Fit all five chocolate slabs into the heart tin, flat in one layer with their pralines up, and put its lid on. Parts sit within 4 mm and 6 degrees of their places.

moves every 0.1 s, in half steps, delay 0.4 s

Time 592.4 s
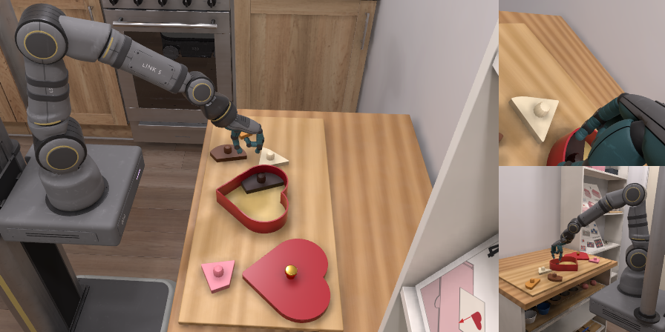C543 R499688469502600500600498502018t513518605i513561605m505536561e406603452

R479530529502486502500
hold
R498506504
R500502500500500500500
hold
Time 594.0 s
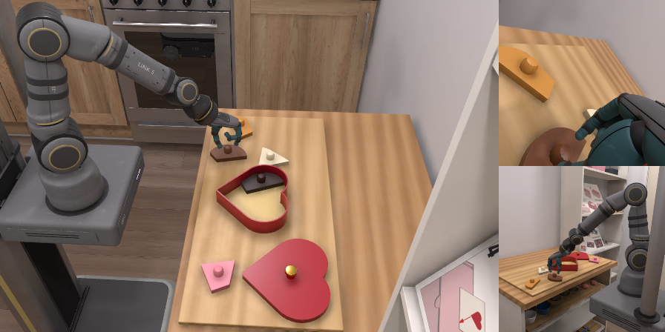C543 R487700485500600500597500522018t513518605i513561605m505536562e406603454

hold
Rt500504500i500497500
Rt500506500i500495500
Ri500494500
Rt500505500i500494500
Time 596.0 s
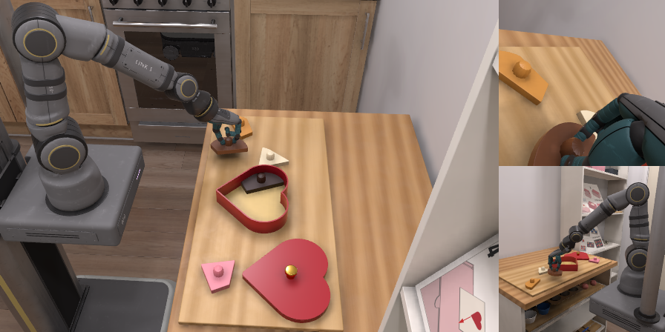C543 R487694484500600500598500520007t513525604i513554605m505536555e403603453

R559488378500550500500
R559492374500550500500
R559500374500550500500
R559504376500550500500
R555508385498550500500
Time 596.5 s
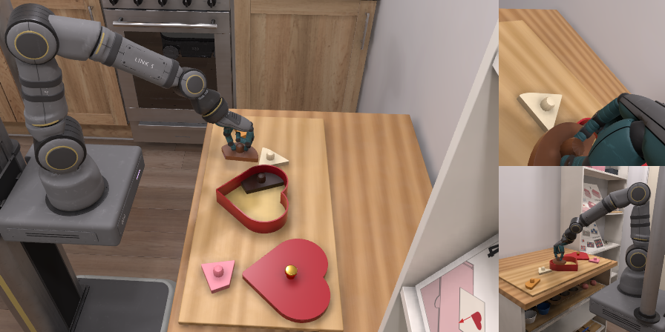C543 R496687466500600500599500489008t513525604i513554605m505537553e402603451

R549510397498550500500
R538508419498550498500
R528506439500552498500
R517504464500556498500
R508504484500562500500
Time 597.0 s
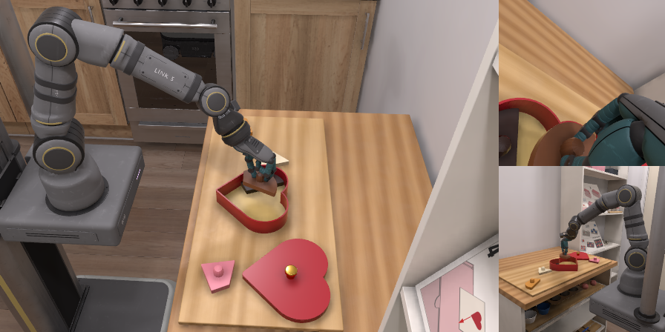C543 R508687441499600501589501455008t513525604i513554605m505537553e412604452

R502504494498570500500
R500504500498576500500
R500504500498580500500
R502504500500582500500
R500504500500584500500
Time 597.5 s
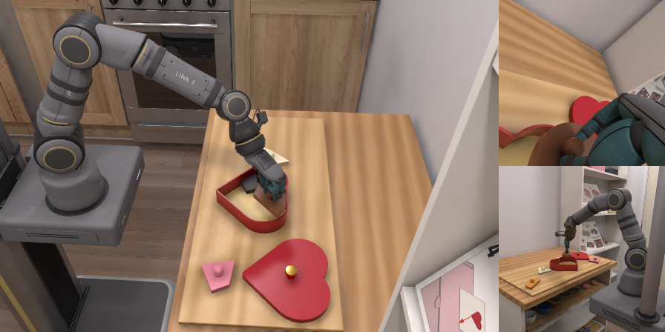C543 R513689431500600501565501424008t513525604i513554605m505537553e422608454

R500504500500582500500
R500504500500570500500
R500504498500556500500
R500502498500534500500
hold
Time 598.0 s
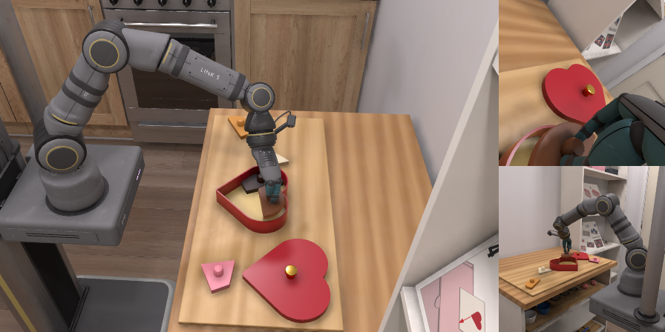C543 R513690431500600500512500401008t513525604i513554605m505537553e432614461

hold
hold
R500508502498506502500
R500516504498510502500
R502526504
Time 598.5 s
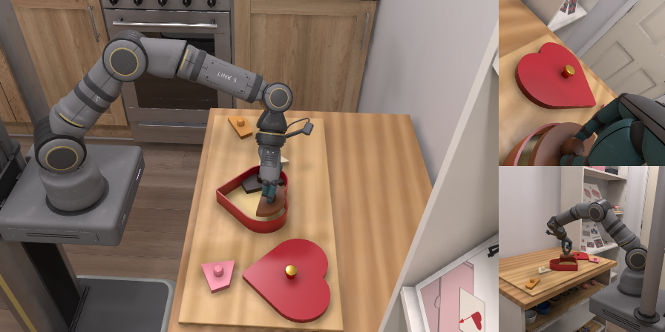C543 R513690431500600500481500402008t513525604i513554605m505537553e440621463

R504532500
R504530496
R504528494
R502526496
R502526498
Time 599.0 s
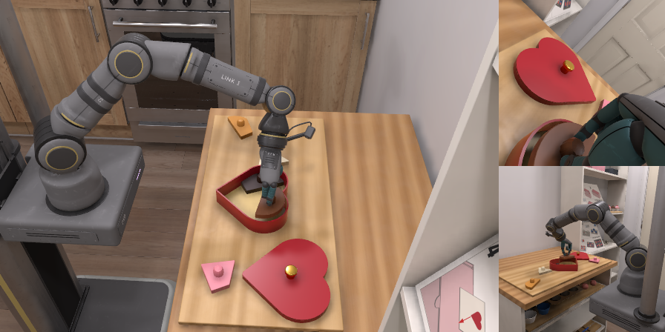C543 R513693432499600499476499403008t513525604i513554605m505537553e442623463

R502524498
R502520496
R504514496500498500500
R504510496
hold
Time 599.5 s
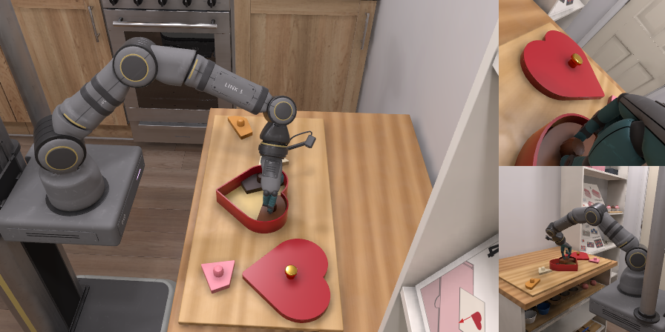C543 R513699432499600499476499403008t513525604i513554605m505537553e444625464

hold
R500500498
Rt502509497m500500499
hold
hold
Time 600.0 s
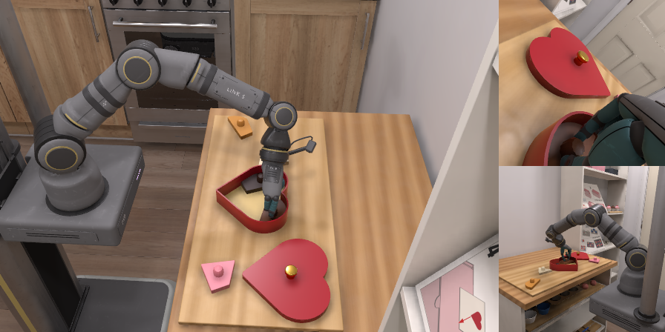C543 R514702431499600499477499403008t513525604i513554605m505537553e445627464

Rt501504499i501496499
R500498498t499500500i500499500m500500501
R500496500t500499500i500501500
R500494500t500499500i500502500
R500490500t500499500i500502500
R500484498t500499500
R500470498
R500456496500498500500t500497500i500502500m500499504
R494442492500490500500t500495500i500503500m500499506
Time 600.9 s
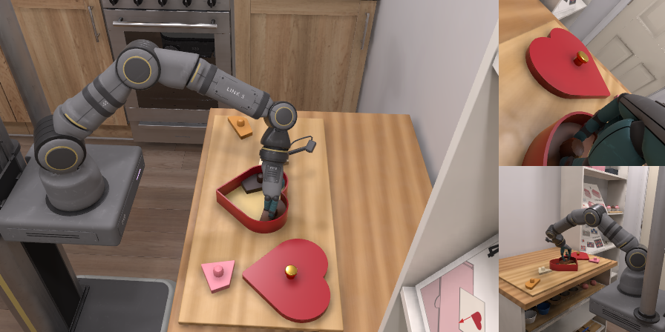C543 R514702431499600499477499403010t513524604i513556605m505537553e445627464

R488440482500480500500i500503500m500499506
R479452471500466500500m500500505
R471470459500458500500
R465482451502452502500
R461488445502450502500
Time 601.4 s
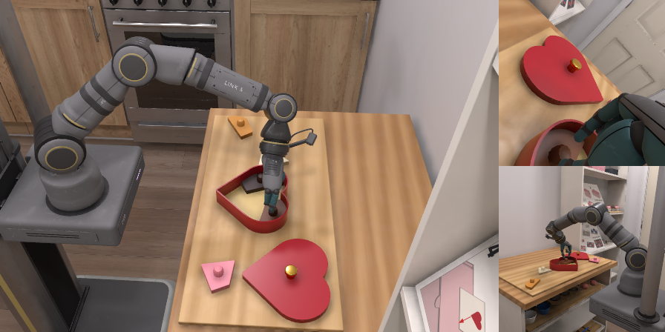C543 R514695431499600499478499402014t513521604i513559605m505536557e443624463

R459490441500450500500
R459492441500450500500m500500501
R457494441500450500500
R457494441500448500500
R456498439500448500500
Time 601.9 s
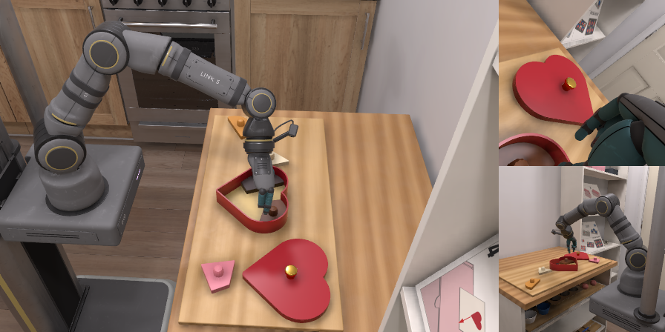C543 R508688423499600499507499400017t513518604i513560605m505536562e431613459

R458500439502448500500
R459504441502450500500
R459506441502450500500
R459510441500450500500
R459514441500450500500
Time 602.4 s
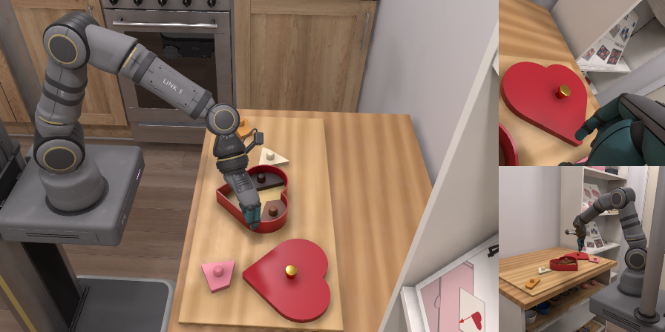C543 R499687411500600499543499410018t513518604i513560605m505536562e418606452

R461522445500450500500
R467526451500452500500
R473532459498458500500
R481534468498466500500
R490526480500476500500
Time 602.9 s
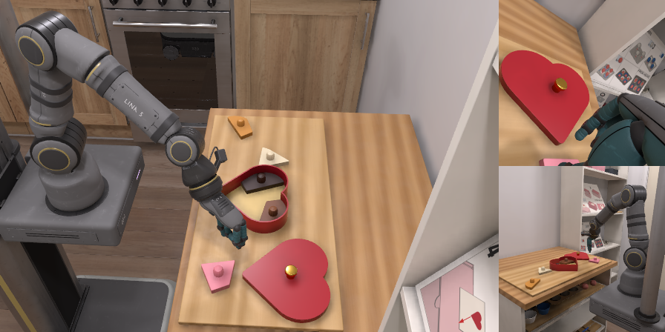C543 R491689399500600500572500430018t513518604i513560605m505536563e409604446

R496514490
hold
hold
hold
hold
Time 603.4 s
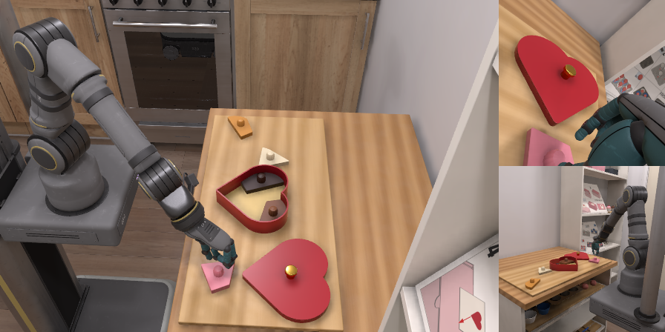C543 R485695391499600500588500453018t513518604i513560605m505536563e410604441

R500516500
R500530500
R500542500
R502538500
R500526500
R500514500
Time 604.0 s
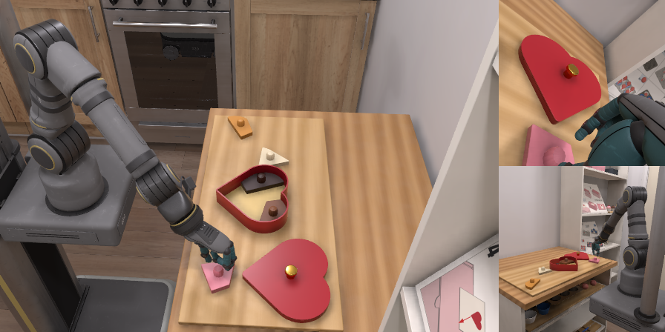C543 R485696390500600500589500455018t513518604i513560605m505536563e411605440

hold
hold
hold
Rt500502500i500497500
Rt500504500i500495500
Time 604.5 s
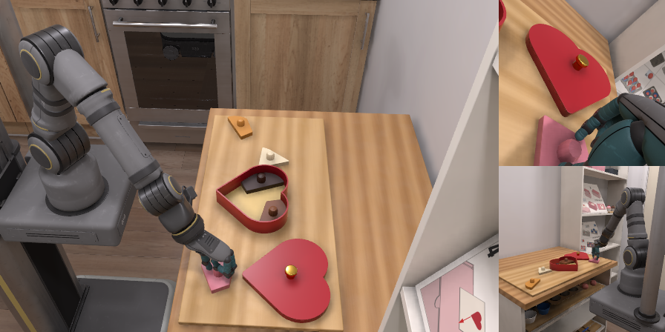C543 R485703390500600500589501455018t513518604i513560605m505536563e413606438

hold
Rt500504500i500495500
Ri500496500
Rt500503500
Rt500499500
Rt500503499i500495498m500500499
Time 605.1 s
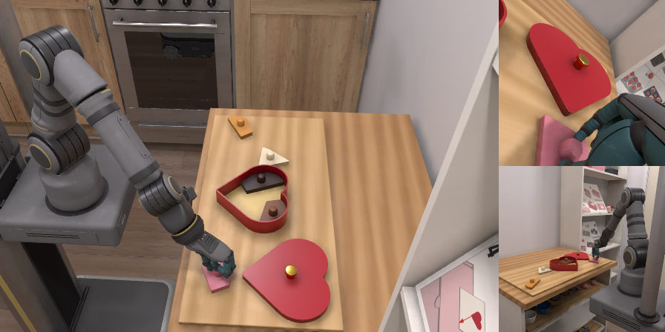C543 R485703390500600500589500455013t513521604i513557605m505536563e413606437

Rt500505499i500494498m500500497
R502494500t500504499i500496499
R502484500t500505499m500500497
R502464500m500500497
R500446500500502498500i501495499
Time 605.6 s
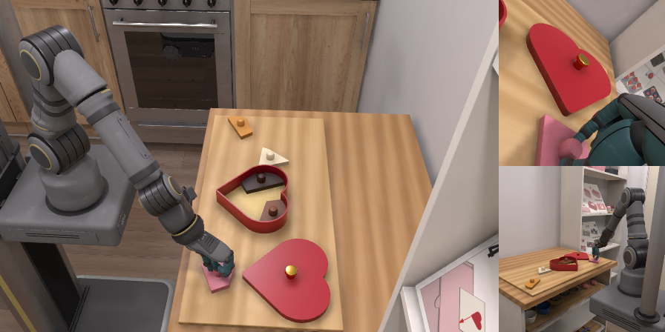C543 R485703390500600500589500455010t513522604i513553605m505536562e413606437

R502432510500508500500t500505499m500500498
R503432522500518500500t500506499i501493498m500500498
R507448538500530502500t501508499m500500498
R507468550500540500500t501509498i501491497m500500498
R512482560500544500500t501510497i502490497m500500498
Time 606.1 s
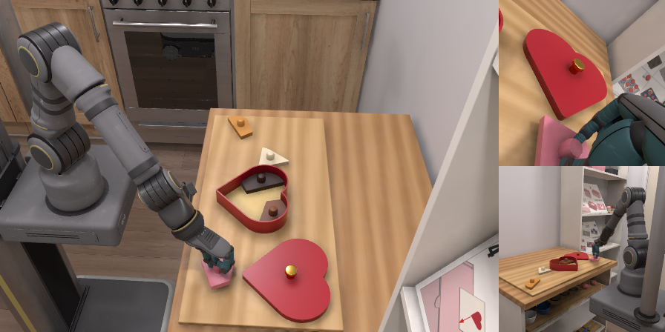C543 R485698391500600500589500455009t513523604i513553605m506536558e412605440

R514488568498546500500t501510497
R516490572498548500500m500501498
R514490574498550498500
R514492576498550498500
R514494576500548498500
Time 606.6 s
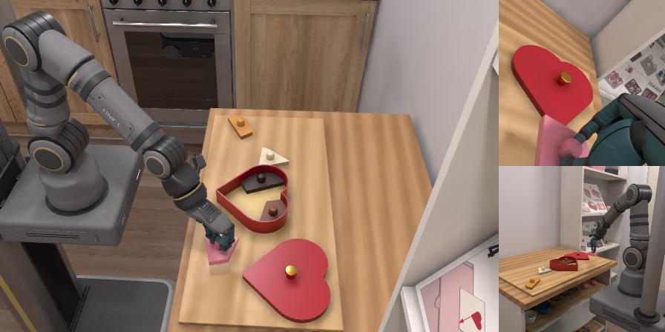C543 R486689398499600501579501438008t513524604i513552605m506537555e404603445

R514498576500548500500
R514500576500548500500
R514504578500548500500
R514506578500548500500
R514508580500546500500
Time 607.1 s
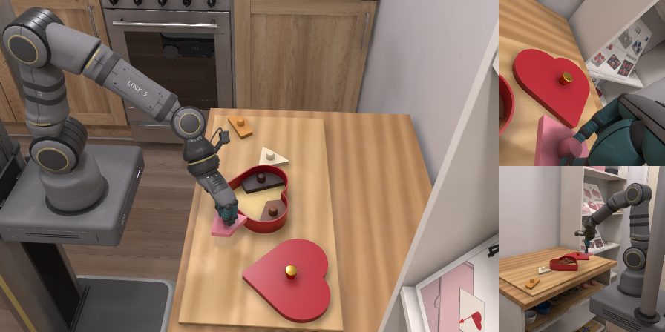C543 R488687414500600500554500416008t513524604i514552605m506538553e404603448

R512510578500546500500
R512510572500546500500
R510510564502546500500
R509510552502540500500
R507508538502532500500
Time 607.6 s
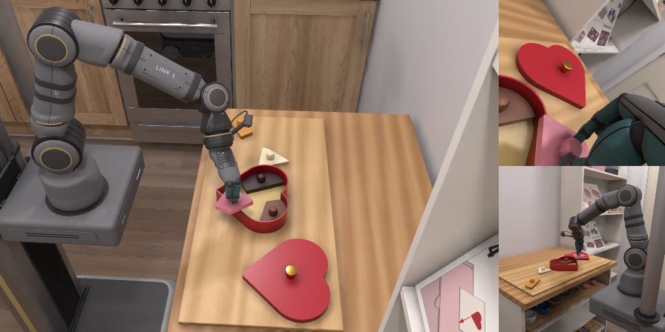C543 R491688430500600499522499402008t513524604i514552605m506538553e413605452

R505504524500520500500
hold
hold
hold
hold
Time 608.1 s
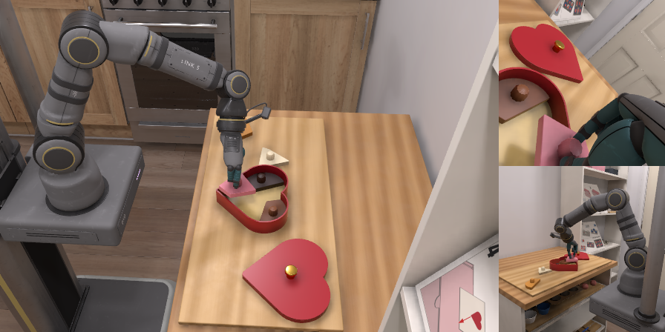C543 R493690443500600500492500400008t513524604i514552605m506538553e423609456

hold
hold
R500498496
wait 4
R500508500500502500500
R498516500
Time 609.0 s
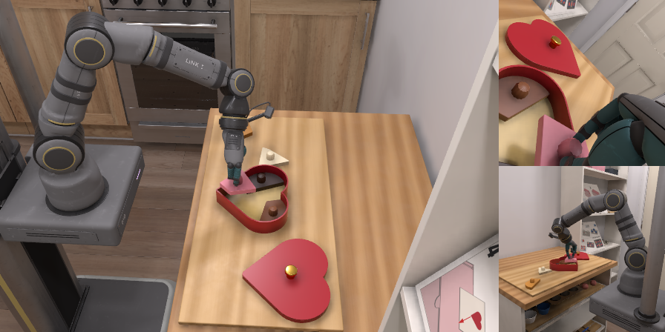C543 R493690444500600500487500401008t513524604i514552605m506538553e425609457

R496526500
R494530500
R494530500
R496528500
R498528498
R500526498t502510497
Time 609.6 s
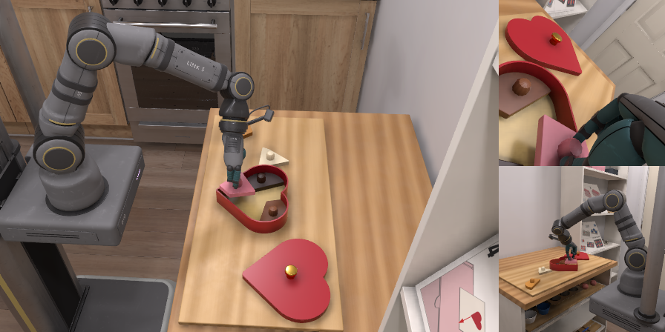C543 R493693445500600500487500401008t513524604i514552605m506538553e425610457

R500524498
R500520500
R500516500
R500512498
R502506498
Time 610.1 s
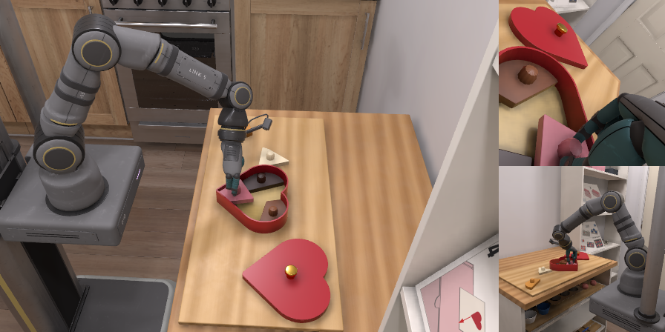C543 R492699445500600499487500401008t513524604i514552605m506538553e427611458

hold
hold
hold
Rt501507498i501493498
R500498498t500502499i500498499
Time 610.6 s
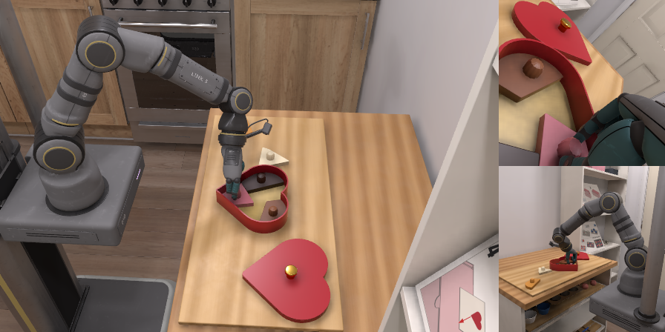C543 R492702445500600500487500401008t514524604i514552605m506538553e429612458

R500496498t500499500i500501500
R500494498t500499500i500501500
R500490500t500498500i500502500
R500482500
R500468500
R500456502500498500500t500498500i500504500m500500502
R500444516500490500500t500497500i500505500m500500505
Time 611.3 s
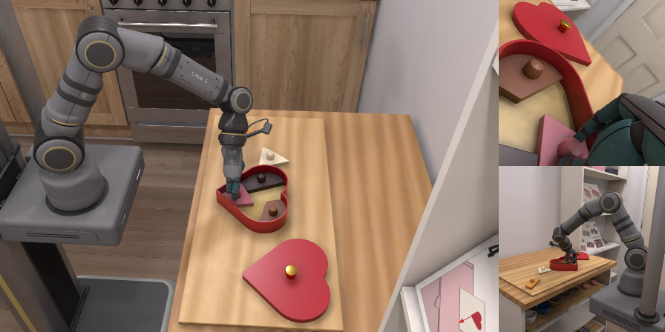C543 R492701445500600500487500401011t514522604i514554605m506538553e429612458

R501440536500480500500m500499506
R502450562500466500500t499498501i499502500m500499506
R504466586500458500500m500500504
R505482606500452500500m500500503
R505488622500450502500
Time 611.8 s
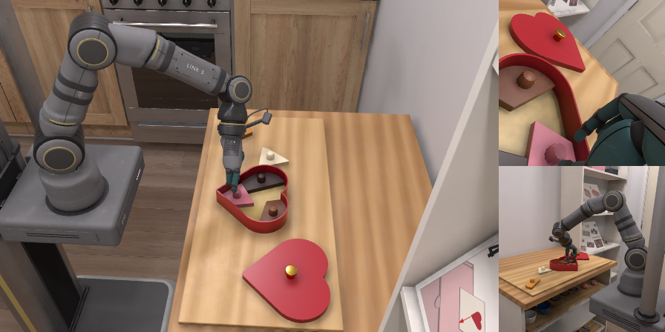C543 R492694446500600500489500401016t513520604i513559605m506537556e426610458

R505492630500450502500
R503494632500450502500
R505498632502450500500
R503502632502450500500
R505508632502450500500e519516530
